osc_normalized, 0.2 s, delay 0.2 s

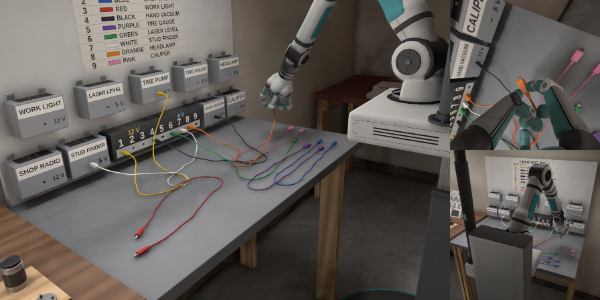R 629 -134 132, 54 -8 -84, -75 42 -52, 39, tips 0 28 99, 12 -2 145, 16 22 109, -16 22 108, -13 -1 146. Base. Camera -194 1128 526, 60 -71 -36, -77 -63 -5

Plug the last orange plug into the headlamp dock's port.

[0.000, 0.000, 0.000, 0.004, -0.001, 0.003, 0.51, 0.000, 0.000, 0.000, 0.000, 0.000, 0.000, 0.000, 0.000, 0.000, 0.000, 0.000, 0.000, 0.000, 0.000, 0.000, 0.000, 0.000, 0.000]
